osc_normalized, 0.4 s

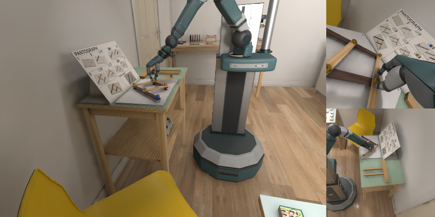R 295 -503 854, 2 -6 -100, 40 -91 6, 0, tips 7 35 125, 24 57 126, 6 44 70. Base. Camera 1284 -164 1174, -85 -25 -46, -25 97 -7

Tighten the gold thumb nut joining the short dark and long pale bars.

[0.000, 0.000, 0.000, 0.000, 0.000, 0.000, 1.00, 0.023, 0.000, -0.010, -0.026, 0.003, 0.001, 0.000, 0.000, 0.000, 0.000, 0.000, 0.000]
